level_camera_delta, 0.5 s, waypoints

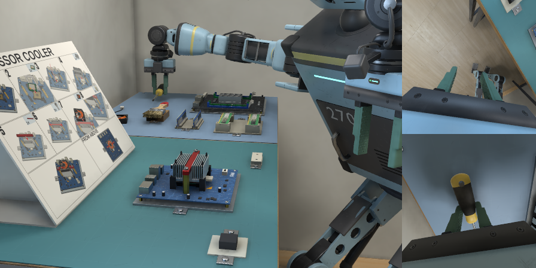R -153 311 1664, -1 100 1, 99 1 -13, 30. L 260 205 619, 0 100 0, -46 0 89, 54. Base. Camera 348, 0 28 96, 100 -1 0

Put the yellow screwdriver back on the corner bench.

R498522501499503500520 L500500500 B500500500
